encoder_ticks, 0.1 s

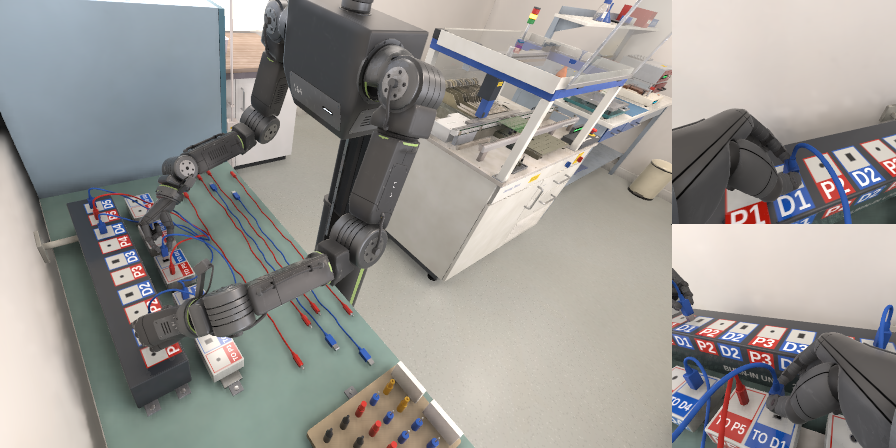R joints 0 14 -19 92 45 -38 17, 473 -55 83, 1 69 -73, 100 1 3, 3, tips 13 29 104, 13 52 105, 5 37 54, -9 36 48, -19 35 44. L joints 14 12 0 79 55 -58 1, 561 165 130, -2 -69 -73, -100 1 1, 4, tips 12 -28 104, 13 -52 105, 6 -38 54, -8 -36 48, -18 -35 43. Torso joints 933. Base. Camera 611 612 743, -56 -53 -64, -77 61 18
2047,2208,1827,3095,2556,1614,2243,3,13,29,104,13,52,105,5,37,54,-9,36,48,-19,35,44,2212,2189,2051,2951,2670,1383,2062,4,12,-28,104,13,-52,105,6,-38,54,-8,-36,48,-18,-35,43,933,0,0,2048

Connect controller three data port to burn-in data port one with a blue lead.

2046,2209,1826,3095,2559,1620,2239,0,14,36,102,13,46,103,5,37,54,-9,36,48,-18,34,44,2244,2184,2046,2906,2667,1390,2058,0,13,-34,102,13,-45,103,6,-37,54,-8,-36,48,-18,-35,43,933,0,0,2048
